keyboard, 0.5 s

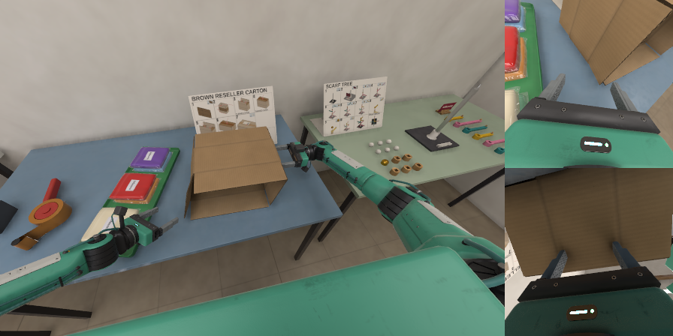R 104 565 558, -98 0 -18, 18 0 -98, 90. L -322 628 316, 41 51 76, 89 -5 -45, 90. Base. Head -11 49. Camera 699, 0 75 66, 100 0 0

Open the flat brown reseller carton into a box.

L> a9 r76 w99 i15 e29 l10
